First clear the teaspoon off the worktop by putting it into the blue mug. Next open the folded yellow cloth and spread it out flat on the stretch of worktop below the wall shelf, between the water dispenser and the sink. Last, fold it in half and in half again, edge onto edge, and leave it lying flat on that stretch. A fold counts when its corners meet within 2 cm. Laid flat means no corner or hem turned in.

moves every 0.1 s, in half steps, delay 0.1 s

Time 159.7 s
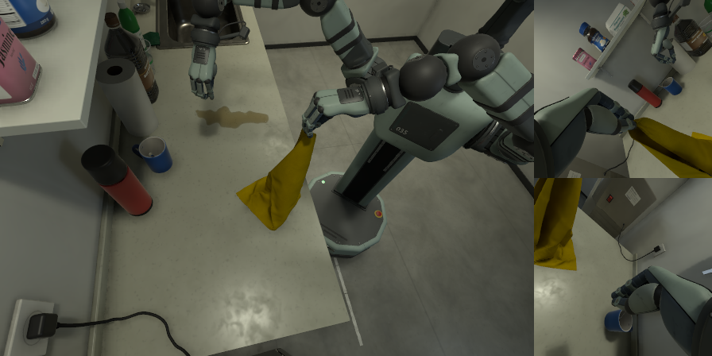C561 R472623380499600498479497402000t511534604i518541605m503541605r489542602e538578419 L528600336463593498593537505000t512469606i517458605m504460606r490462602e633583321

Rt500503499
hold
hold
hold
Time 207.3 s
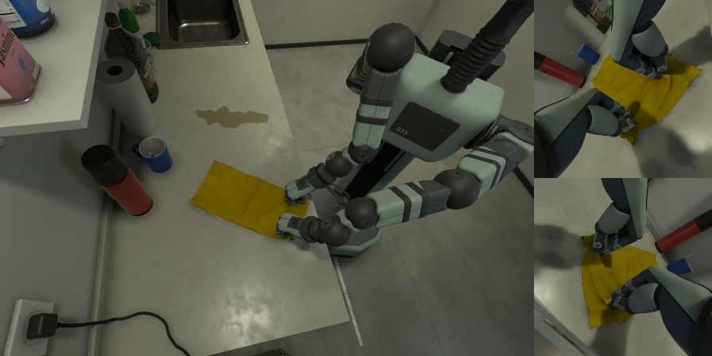C561 R533685332499600500402499479000t512533605i518540605m502540605r490538602e569578369 L528684311499600501586502449000t514468605i518458606m503462605r489462602e615624314

R510498502t501480500i500523500m501522500r500522500
R510498502t501477500i499524499m501519499r501516499
R508500502t500487500i499516498m502515499r501508499
R507498504t500496500i500504500m501506500r501503499
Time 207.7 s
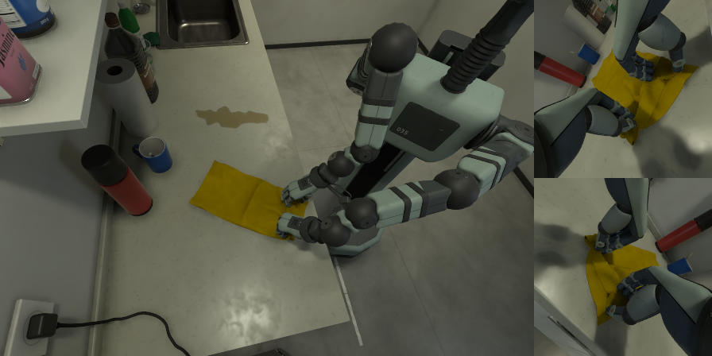C561 R535685332499600500402499479036t512515604i517565605m503563605r489563603e569577369 L528684311499600501586502449000t514468605i518458606m503462605r489462602e615624315

R507498504i500498501m500500501
R508498502r500501500
R508500502i500498500
R508500502
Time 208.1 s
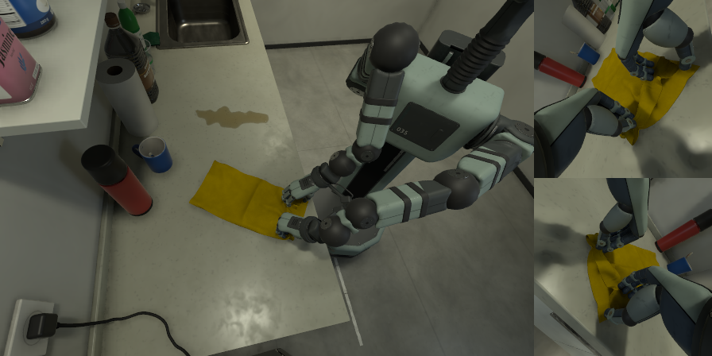C561 R536685332499600500402499479039t512514604i517565606m504565605r490565602e570577369 L528684311499600501586502449000t514468605i518458606m503462605r489462602e615624315

R510502502
R510502502
R510500502
Rm499499500 Lt500480492
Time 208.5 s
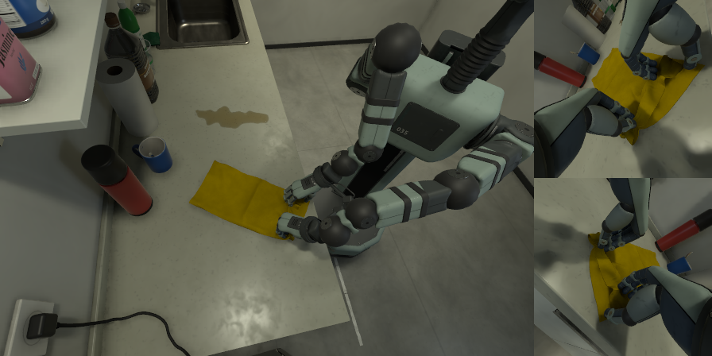C561 R537685333499600500402499479039t513514604i517565605m504565605r490565602e571577369 L528684311499600501586502449000t514468605i518458606m503462605r489462602e615624314

hold
hold
hold
R501498502501498494500
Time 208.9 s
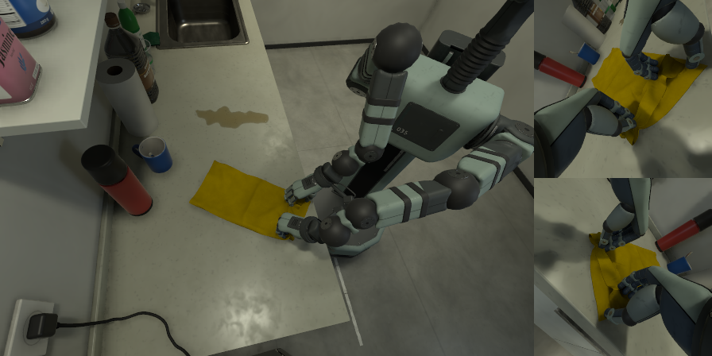C561 R538685333499600500402499479038t513514604i517565605m503564605r490565602e571577369 L528684311499600501586502449000t514468605i519458606m503462605r489462602e615624314

R500498502504494483500i501499500 L504502501
R500498502505494481500m501500500
R500500502
R506502500 L506500501
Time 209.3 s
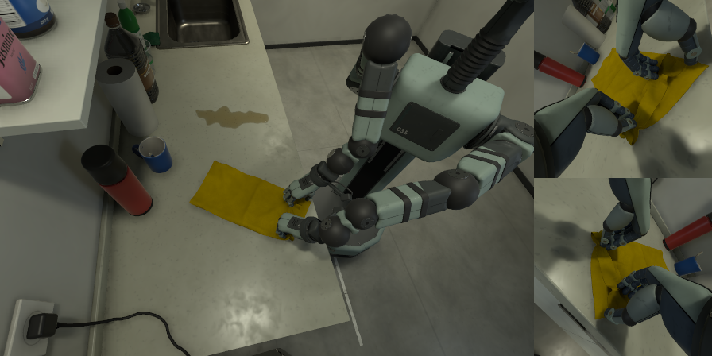C561 R538684333508600502403509476038t513514604i518565605m503564605r490565602e566576372 L528684311499600501586502449000t514468605i519458606m503462605r489462602e615624314

R513502497 L513500497500498500500
R520502493i499500500 L522500493500496500500
R525502490 L527500492500494500500
R532500489m500501501 L532500489500494500500
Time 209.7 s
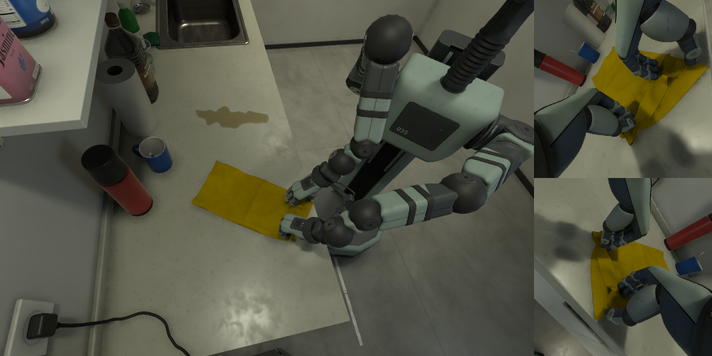C561 R539684332508600503403509476038t513514604i518564605m504564605r490565602e567576372 L530685310499600501587502450000t514468605i519458606m503462605r489462602e618623311

R533500490 L533500490500494500500
R536500488 L533500490500494498500
R534500488 L532500489500494498500
R530500489 L529500491
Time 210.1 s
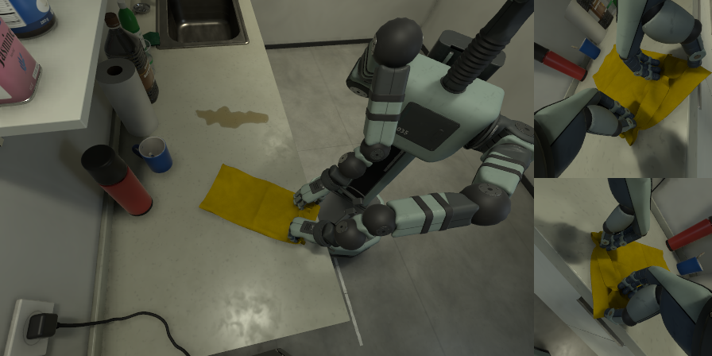C561 R545684330508600503403509476038t513514604i517564605m504565605r490565602e571576370 L536685308499600501589501454000t514468605i519458606m503462605r489462602e625620304

R523500491 L524502494500496500500
R516500496 L516502496
R509500498i501500501m499501500
hold
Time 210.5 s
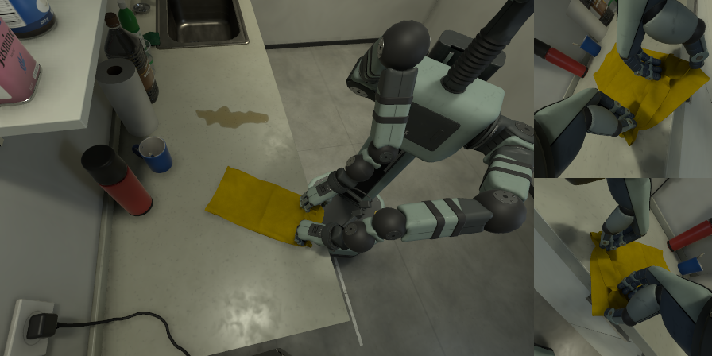C561 R550684328509600503403509476038t513514604i517565605m504565605r490565602e574576369 L541685306500600501590501457000t514468605i519458606m503462605r489462602e629619300

L501500502
hold
hold
R502500500i500500499m501500500e482506499
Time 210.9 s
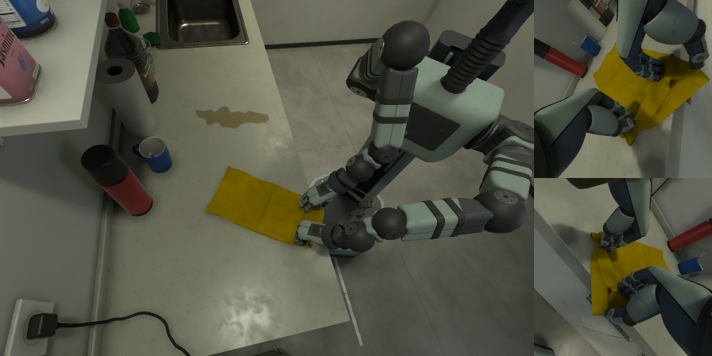C561 R550684328509600503403509476038t513514604i518564606m503565605r490565602e575576369 L541685306500600501590501457000t514468605i519458606m503462605r489462602e630619299

Re456512503
Re439520503
R502498500e435524502
Re435528502
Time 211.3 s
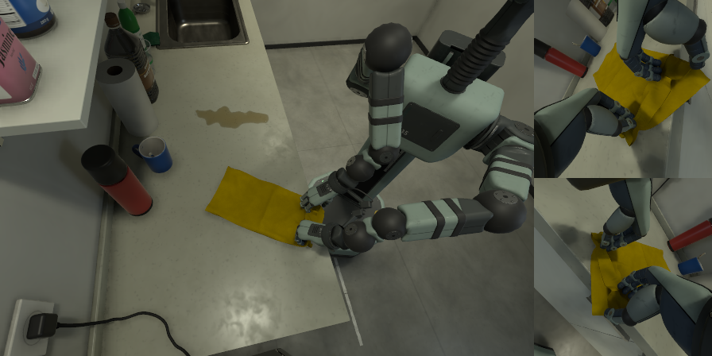C561 R550684328509600503403509476038t513514604i518564605m504565605r490565602e567578370 L541685306500600501590501457000t514468605i519458606m503462605r489462602e630619300

R502496500500498502500t500498500i500503500m500502500r500503500e450526502
R501484502496494509500t500494500i500506500m500506500r500506500e483508502
R505476503494488517500t500491500i500509500m500509500r500509500
R507480504490484522500t500489500i500511500m500511500r500511500
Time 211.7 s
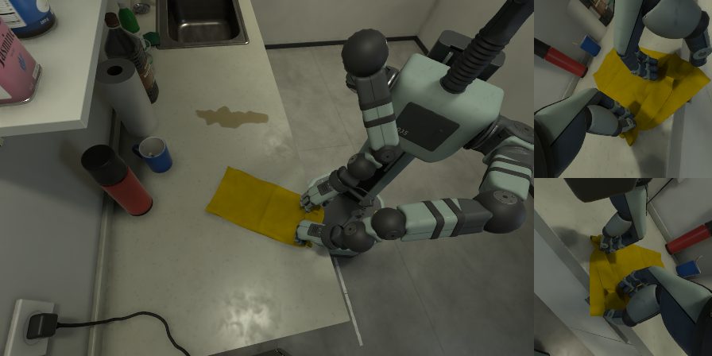C561 R550682328504600501404504473046t512510605i518569605m504569605r490569602e558582370 L540685306500600501590500456000t514468605i519458606m503462605r489462602e630619299

R507490506488480524500t500488500i500511500m500511500r500511500
R505496505488480524500t500491500i500509500m500509500r500509500
R502500507488480524500
R504502507487480526500
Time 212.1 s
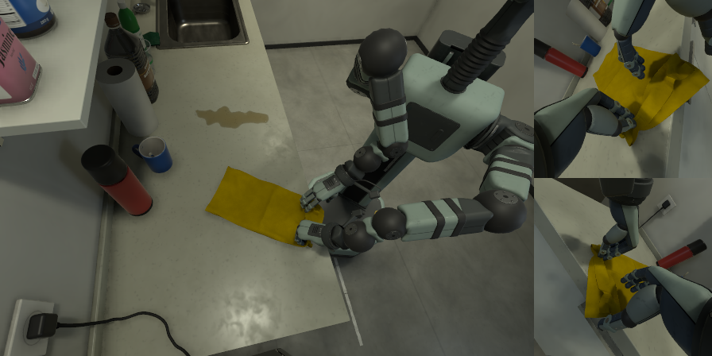C561 R551680328487599492410485460072t512497605i518582605m504582605r489582602e565580368 L541685306500600501590501456000t514468605i519458606m503462605r489462602e630619299

R506502508488480524500
R505502505488480524500
R503506505491482520500
R503512505495488513500e523538465
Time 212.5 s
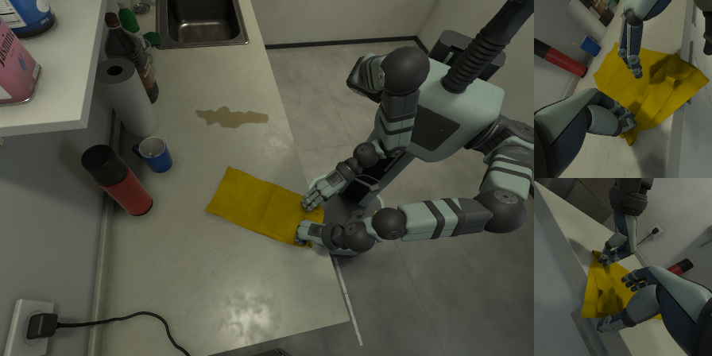C561 R551680329472594480421466449074t512496605i518583605m504583605r489583602e576583360 L541685306500600501590501456000t514468605i519457606m503462605r489462602e630619300

R501518502496494507500e499540471
R502524500e488540474
R500528500e491536477
R500528502e497532479
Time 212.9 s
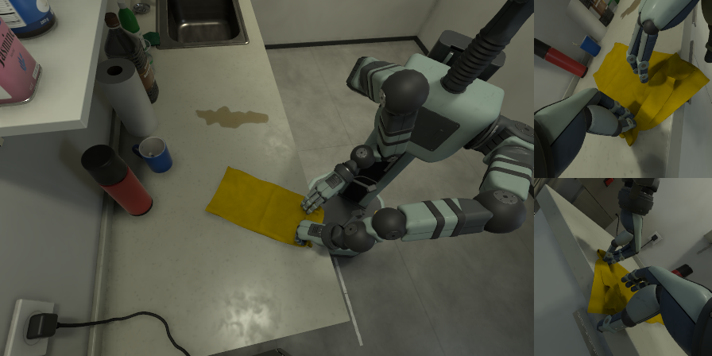C561 R551685329468592477425461447074t512496605i518583605m504583605r489583602e579591354 L541685306500600501590501456000t514468605i519458606m503462605r489462602e630619300

R501524502
R504514501
R501504502
hold
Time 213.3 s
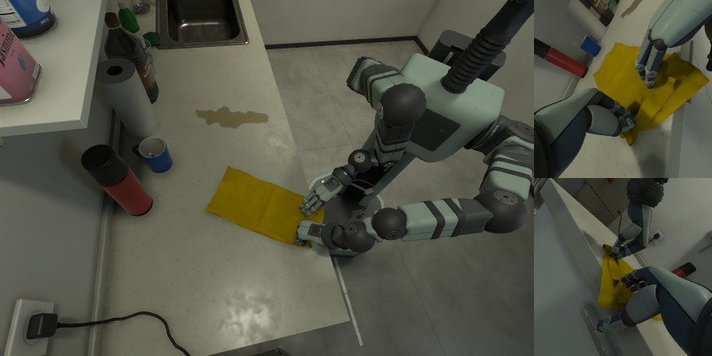C561 R551689329468592477425461447074t512496605i518583605m504583605r489583602e580597350 L541685306500600501590501456000t514468605i519457606m503462605r489462602e630619299

hold
hold
hold
hold
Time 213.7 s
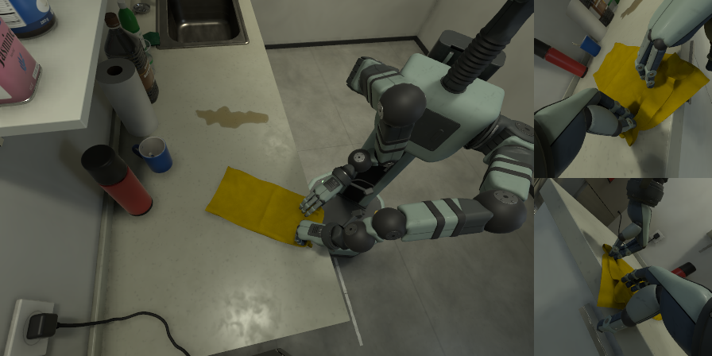C561 R551689329468592477425461447074t512496605i518583605m504583605r489583602e580597350 L541685306500600501590501456000t514468605i519457606m503462605r489462602e630619299

R500500502
hold
hold
R494498492
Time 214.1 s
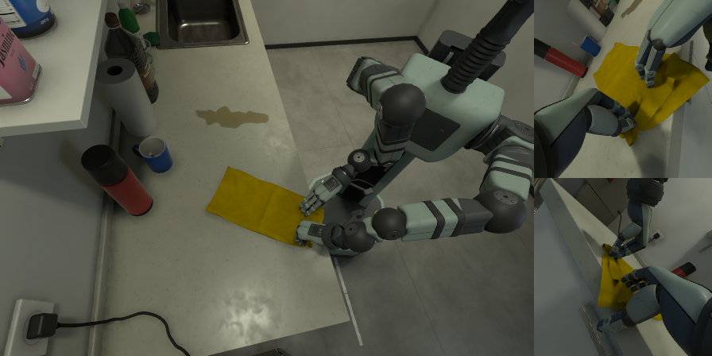C561 R550689329468592477425461447074t512496605i518583605m504583605r489583602e580597350 L541685306500600501590501456000t514468605i519457606m503462605r489462602e630619299

R485498484e483490508
R480500482e489488510
R481498487e492488508
R489490493e491486510
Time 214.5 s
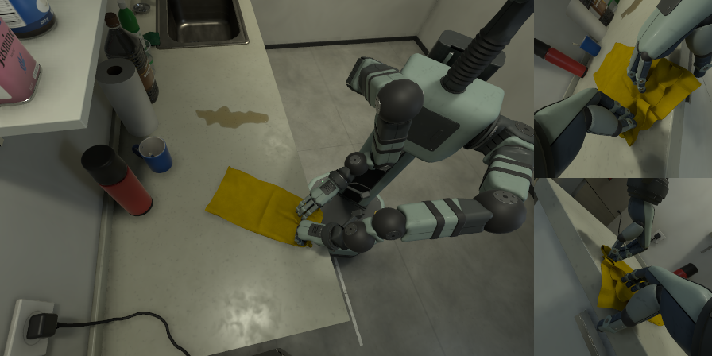C561 R547689326468592477425461447074t512496605i518583605m504583605r489583602e578595352 L541685306500600501590501456000t514468605i519458606m503462605r489462602e630619300

R497482497
R502480500
R502478500
R500480500
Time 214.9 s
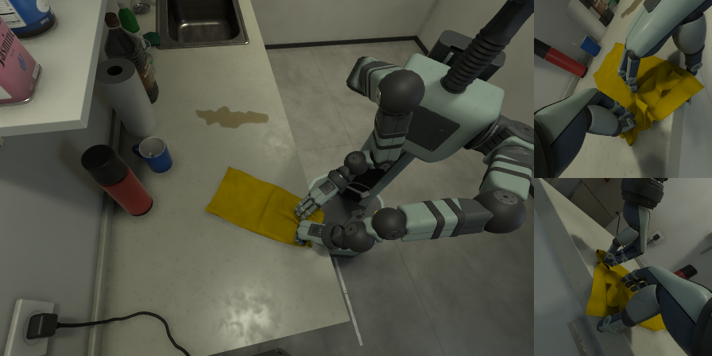C561 R546686325468592477425461447074t512496605i518583605m504583605r489583602e577592354 L541685306500600501590501456000t514468605i519457606m503462605r489462602e630619299

R499480498
R495482497
R493482494
R488488491
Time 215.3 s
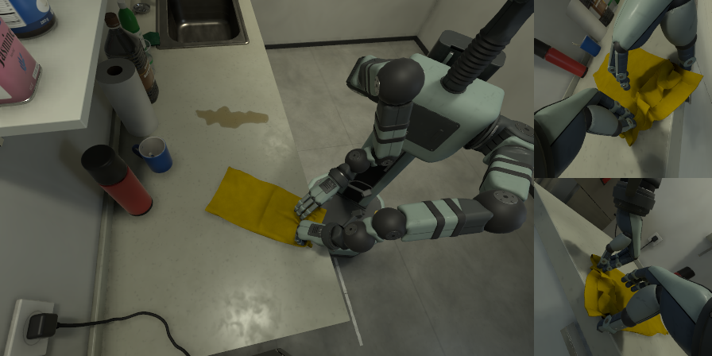C561 R545682324468592477425461447074t512496605i518583605m504583605r489583602e575588357 L541685306500600501590501456000t514468605i519457606m503462605r489462602e630619299

R485494492
R489498495
hold
hold
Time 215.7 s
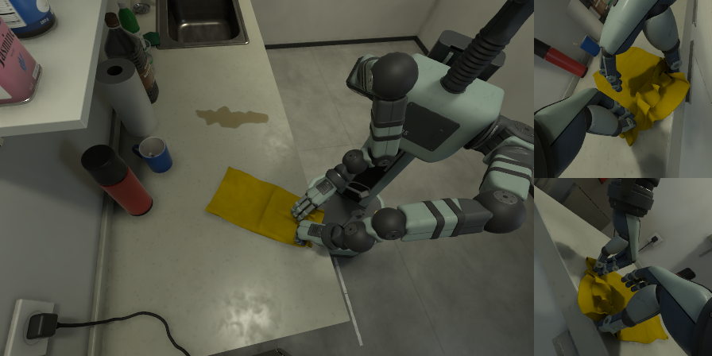C561 R542681322468592478425461447074t512496605i518583605m504583605r489583602e572586360 L540685306500600501590501456000t514468605i519458606m503462605r489462602e630619299

hold
hold
R501502502501502496500t500501500i500498500m500498500r500499500
R503504505504504493500t500503500m500499500r500496500
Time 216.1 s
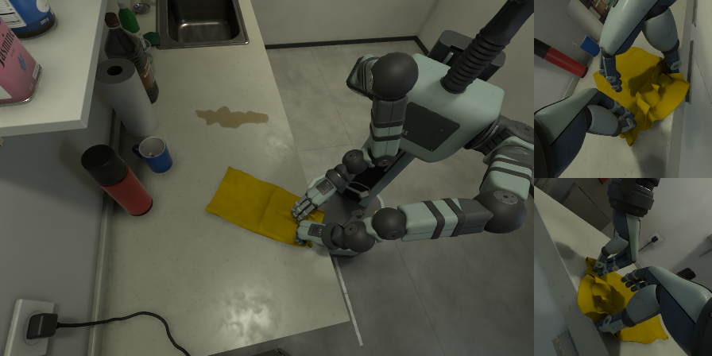C561 R542681322468592478425461447074t512496605i518583605m504583605r489583602e572586359 L541685306500600501590501456000t514468605i519457606m503462605r489462602e630619299

R503504505506504491500t500508501i499495501m500498500r500494500
R503504503507504489500t500502500i500497500m500497500r500499500
R501504502507504489500t500503500i500496500m500495500r500498500
R501504502507504489500i500497500m500495500r500496500
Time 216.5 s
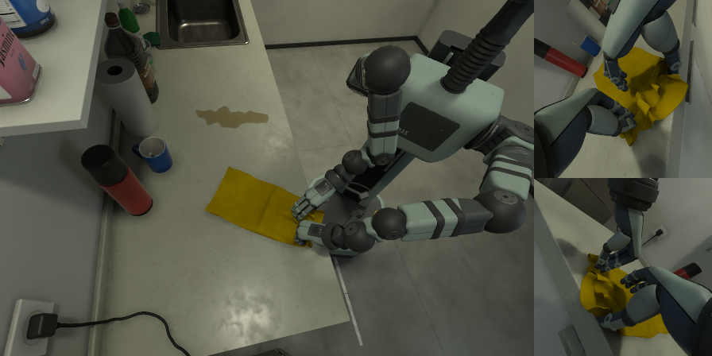C561 R543682323475595483420469448065t512501605i518578606m504580605r490579602e568585362 L541685306500600501590501456000t514468605i519457606m503462605r489462602e630619299

R501504502507504489500t500503500i500496500m500495500
R503504503507504489500t500503500i500496500m500495500r500496500
R503504503507504489500i500496500m500495500r500496500
R503504503507504489500t500503500i500496500m500495500r500496500
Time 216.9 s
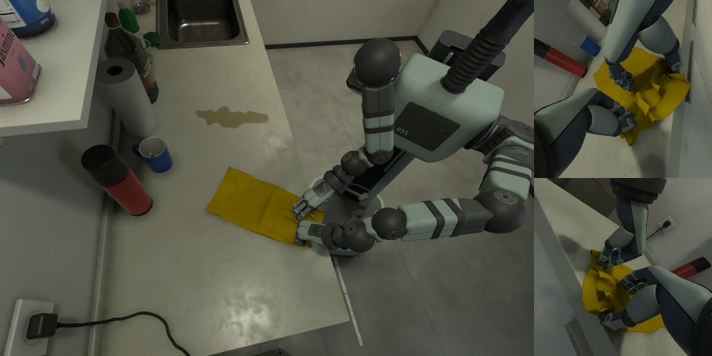C561 R543683323482598488417479449056t512504605i518573606m504574605r490574602e563583365 L541685306500600501590501456000t514468605i519457606m503462605r489462602e630619299

R503504503507504489500t500503500i500496500m500495500r500495500
R503504503507504489500t500503500i500496500m500495500r500495500
R505502503506504491500t500503500i500496500m500495500r500495500
R505502503504504493500t500503500i500495500m500495500r500495500
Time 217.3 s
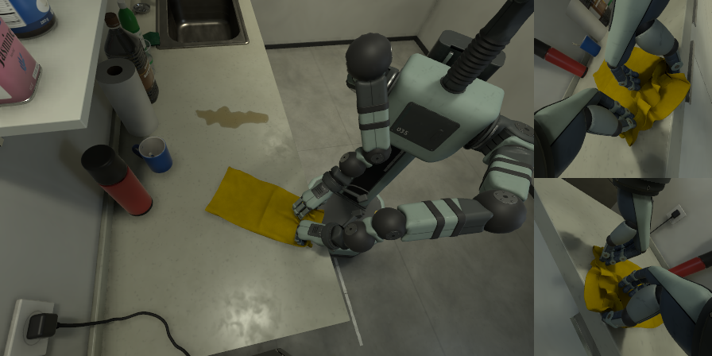C561 R543684324490599494414488451047t512508605i518568606m504567605r490568602e559583368 L540685306500600501590501456000t514468605i519458606m503462605r489462602e630619299

R505500503504502493500t500503500i500495500r500496500
R505500503504500493500t500505500i500495500m500496500r500495500
R505500503i500495500m500496500
R505500505t500505500i500495500m500496500r500495500
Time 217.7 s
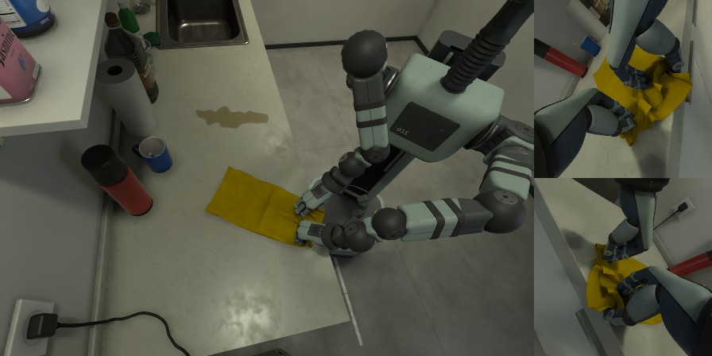C561 R545685324495600497413494451037t512513605i518562606m504562605r490563602e557582370 L540685306500600501590501456000t514468605i519458606m503462605r489462602e630619299

R507500506t500505500i500496500m500496500
R507498504t500505500i500496500m500496500r500496500
R507498504500500502500t500506500i500496500m500496500r500496500
R507500504t500506500i500495500m500496500r500495500
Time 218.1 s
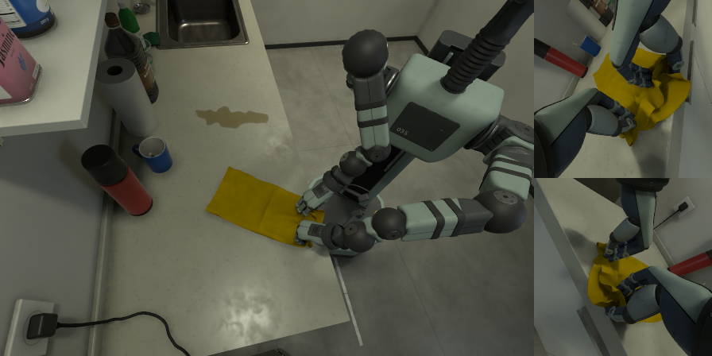C561 R545685325495600497413494451026t512518605i518557606m504557605r490558602e558582370 L541685306500600501590501456000t514468605i519457606m503462605r489462602e630619299

R507500504t500506500m500496500
R507500504t500506500i500496500m500496500r500496500
R507500504t500506500i500493500m500495500r500494500
R507500504t500507500m500495500r500494500
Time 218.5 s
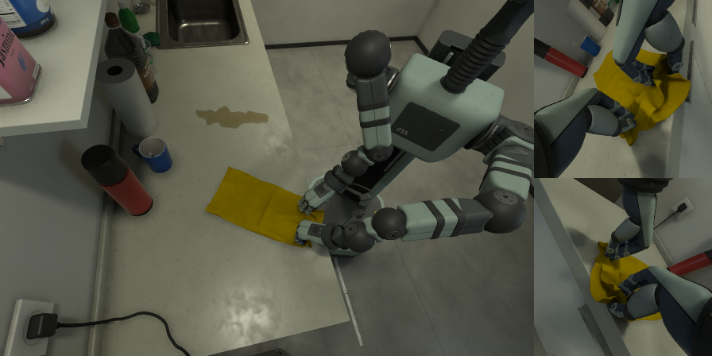C561 R547685326494600497413493451015t512525605i518552606m504552605r490552603e559582370 L541685306500600501590501456000t514468605i519457606m503462605r489462602e630619299

R507500506t500507500i500493500m500494500r500494500
R507500506t500507499i500492499m500494499r500494500
R505500503t500507499i500492498m500494499r500494500
Rt501507500i500492498m500494500r500494499
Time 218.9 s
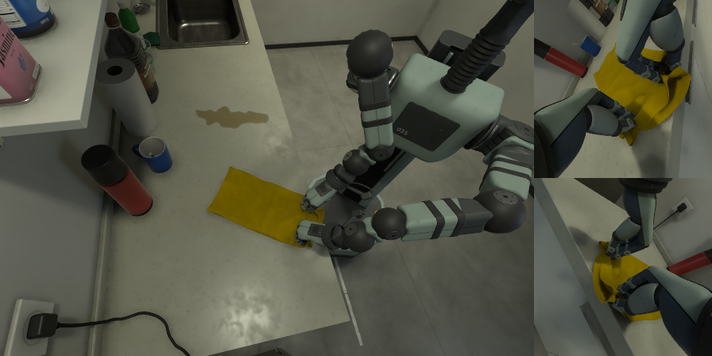C561 R548685327494600497413493451002t512531605i518546606m504546605r490545603e560582369 L541685306500600501590501456000t514468605i519457606m503462605r489462602e630619299

R504500501t501503499i500496499r500494499
Ri499497499
Rt501514496i499492497m500495497
R501502502t502521494i499490496m500495497
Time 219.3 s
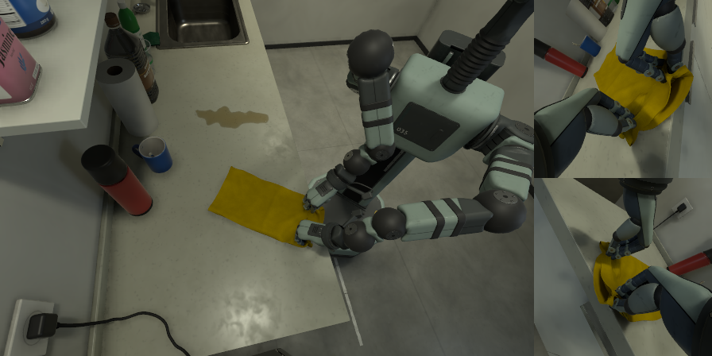C561 R548685326494600496413493451002t512529606i518543606m504544607r490538602e560582369 L541685306500600501590501456000t514468605i519457606m503462605r489462602e630619299

Rt503527491i499488495m500493496
hold
Rt502526491
hold
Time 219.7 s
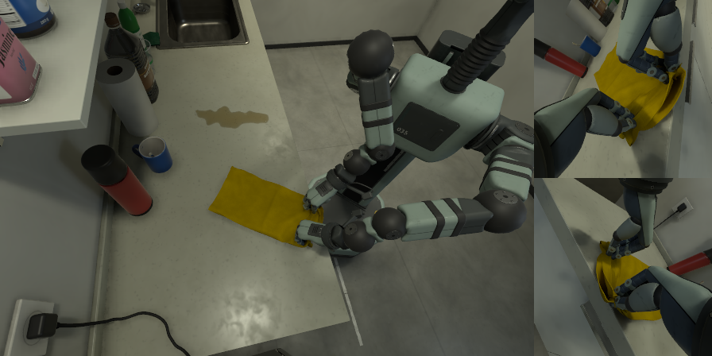C561 R548685327494600497413493451000t511532606i522541605m503544606r490538602e560582369 L541685306500600501590501456000t514468605i519457606m503462605r489462602e630619299

Rm501492496
hold
R500498502 L500498500
R498484501 L498484501
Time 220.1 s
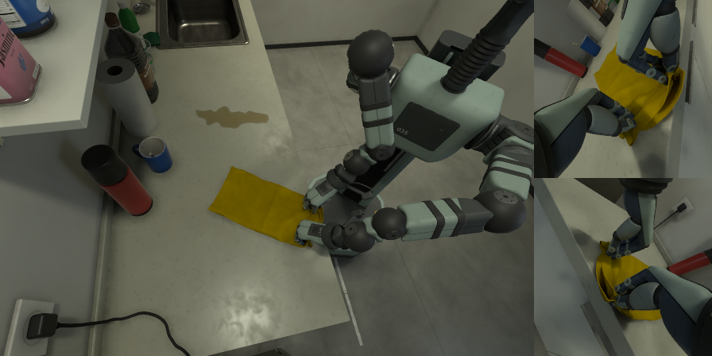C561 R548685327494600497413493451000t512533606i523541605m502545606r490538602e560582369 L541685306500600501590501456000t514468605i519457606m503462605r489462602e630619300

R493470502 L495468505
R493460504 L494458507
R492458506 L494456509
R493458504 L492458506
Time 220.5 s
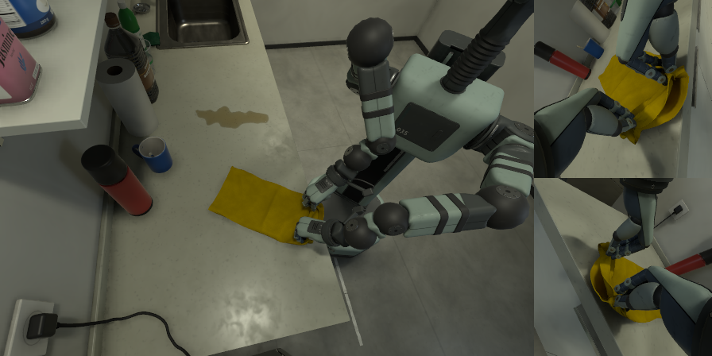C561 R546678327494600497413494451000t512533606i523541605m502545606r490538602e559578374 L539678306500600501590501456000t514468605i519457606m503462605r489462602e629616301

R495464503 L495464505
R498478501 L498478501
hold
R502498500
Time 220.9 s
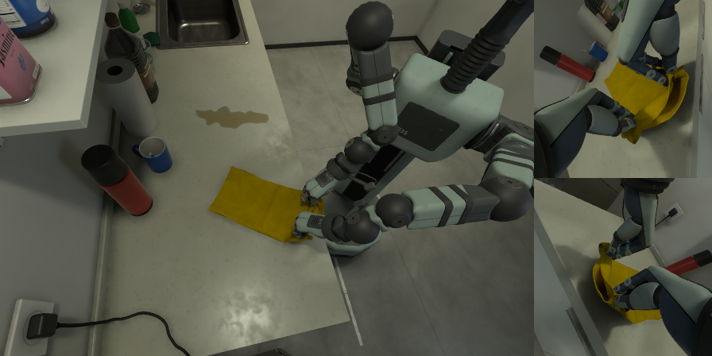C561 R545673328495600497413494451000t512533606i523541605m502545606r490538602e559574380 L538672307500600501590500457000t514468605i519457606m503462605r489462602e628612303

Re493506496
hold
hold
hold
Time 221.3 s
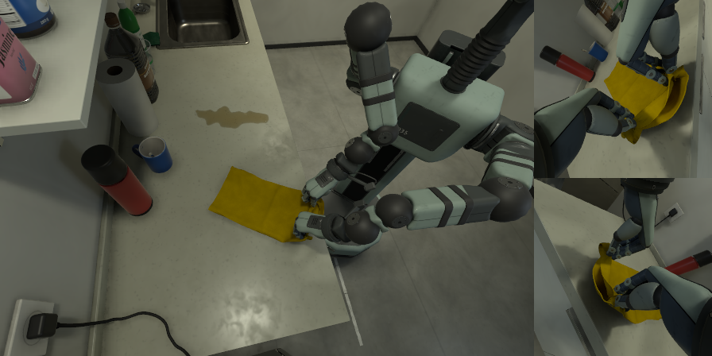C561 R545673327495600497413494451000t512533606i523541605m502545606r490538602e558574380 L538672307500600501590501457000t514468605i519457606m503462605r489462602e628612303

hold
hold
L502498500
hold
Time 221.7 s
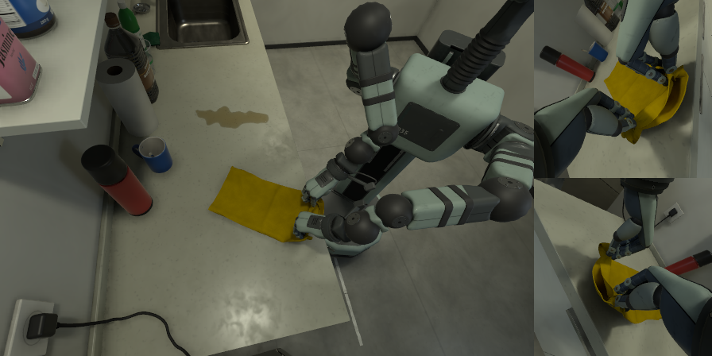C561 R545673327495600497413494451000t512533606i523541605m502545606r490538602e558574380 L538672307500600501590501457000t514468605i519457606m503462605r489462602e628612303

hold
R493472513500490502500 L501474513500492502500
R482446524500480502500 L498446524500484502500
R475430533500474500500 L497428534499480504500
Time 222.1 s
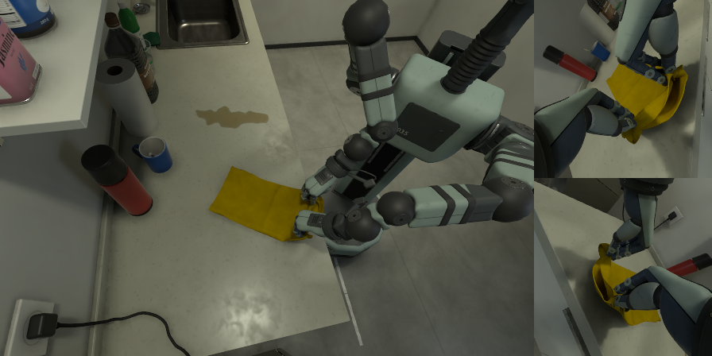C561 R543669329494600496415493447000t512533606i523541605m502545606r490538602e557573383 L537669308499600501592501460000t514468605i519457606m503462605r489462602e628611303

R472426536500472500500 L497424538501478504500
R472424536500472500500e446510623 L495426536501478504500e505468514
R473422532500470502500e430538621 L496424532501478504500e502468517
R475422533500470502500e427558609 L498426532501476504500
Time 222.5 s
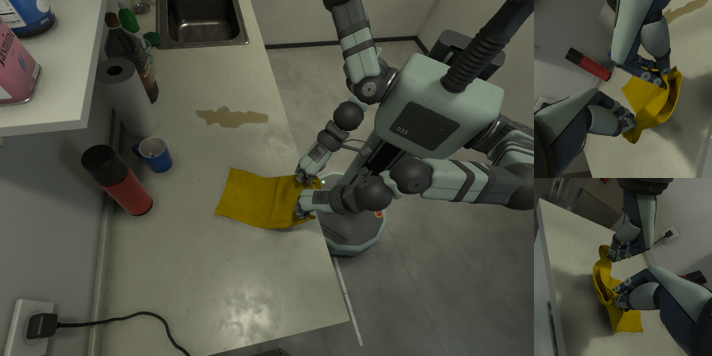C561 R538653336495600495428493431000t512534606i523541605m502545606r490538602e548571408 L536654316496600500597504475000t514468605i519457606m503462605r489462602e630603305

R477422533500470500500e438566592 L501424535501476504500
R485424533500472502500e453562571 L507426537501480504500
R492428531499474504500e468552552 L512428534501480504500
R499434527499478504500e480538538 L517434531501482504500
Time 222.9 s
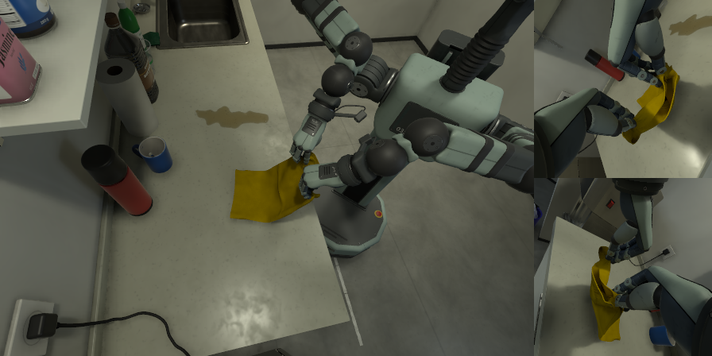C561 R533637343496600493444492417000t512534606i523541605m502545607r490538602e535583429 L536638323493600500599507492000t514468605i519457606m503462605r489462602e632594310

R502438525498482501500e486530530 L519436530499484504500
R506438524496482501500e493520527 L521438530499484504500
R508440525495482503500 L523440533499486504500
R510440527495482503500 L525440533501486504500i498511495
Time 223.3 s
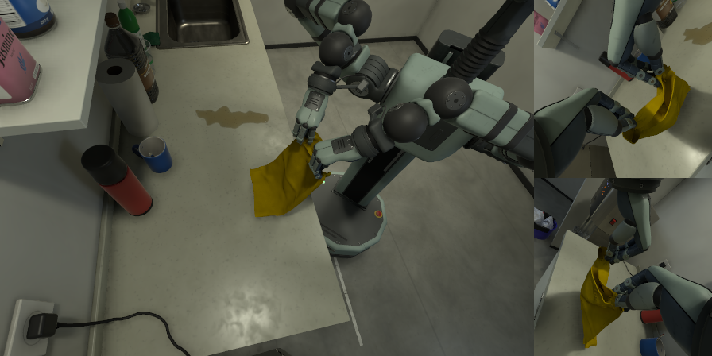C561 R533624349496599490457489410000t512534606i523541605m502545607r490538602e532590437 L539625330491600499599509504000t514468605i519457606m503462605r489462602e634586315

R512440526495482503500 L527440532501484504500
R513440524495482503500 L528440530499484504500
R511440523497484503500 L525440531499486504500
R511444523497484503500 L524442529500486502500
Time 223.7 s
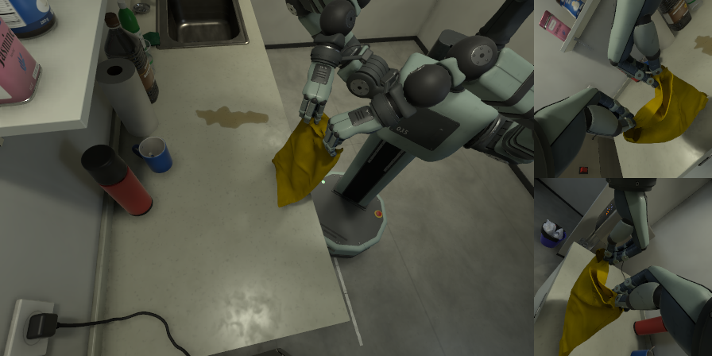C561 R534613354495599486468485406000t512534606i523541605m502545607r490538602e533592442 L543614335488599497598512514000t514467605i518457606m503462605r489462602e638579321

R510450519498486501500 L520450526500488502500
R507470512498492500500 L515470516
L507490504500498502500
hold
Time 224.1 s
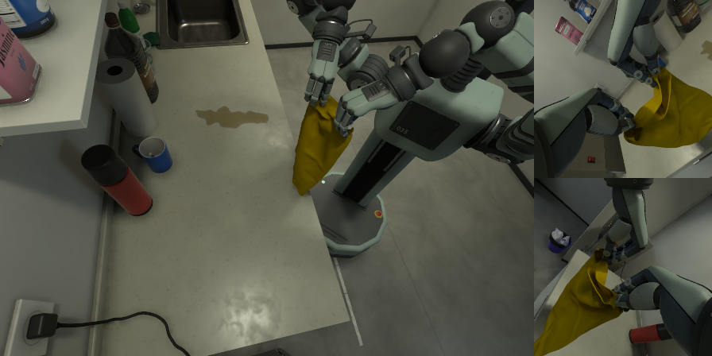C561 R536604358496598483477483404000t512534606i523541605m502545607r490538602e533591442 L547604341487599496597514522000t514467605i518457606m503462605r489462602e640573329

L502500499
L504498501
hold
R505498503 L505498503
